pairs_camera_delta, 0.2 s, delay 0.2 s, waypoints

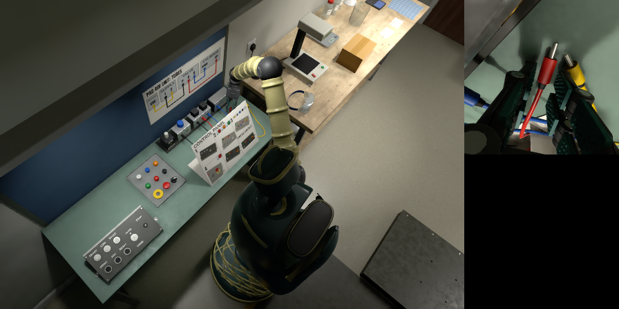R -10 -293 1961, -15 80 59, 98 20 -1, 23. Base. Camera 1603, 8 -49 -87

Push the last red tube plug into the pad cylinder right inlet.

position x=+1 y=+0 z=+1 rotation rx=+0.1 ry=+0.0 rz=+0.0 grip=-23 | base forward=+0 left=+0 turn_left=+0.0
